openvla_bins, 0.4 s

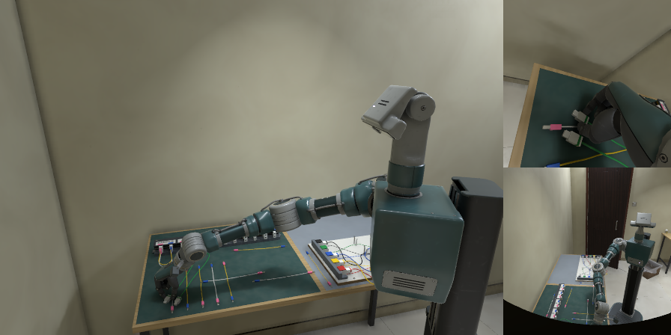R -286 442 1074, 2 96 29, -97 -5 24, 5, tips 15 32 124, 15 62 125, 7 43 74, -10 40 66, -22 39 60. Base. Camera 745, -2 -96 -29

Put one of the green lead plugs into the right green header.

128 128 128 128 128 128 0 129 135 126 130 121 126 128 128 126 128 128 127 128 128 127 128 128 128
